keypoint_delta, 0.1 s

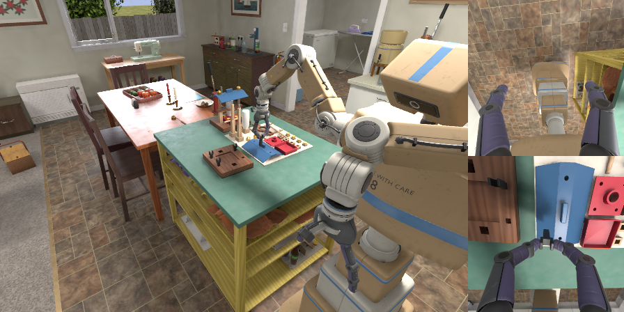R 133 628 1196, 0 100 0, 85 0 53, 16, tips 0 -16 145, 0 17 146. L 196 504 360, 0 100 0, -53 0 85, 126, tips 0 75 146, 0 -74 147. Base. Camera 768, -1 53 85, 100 2 0

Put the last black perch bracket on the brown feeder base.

R448506475511499508486500492t500525487i500463479 L500500500 B500500500
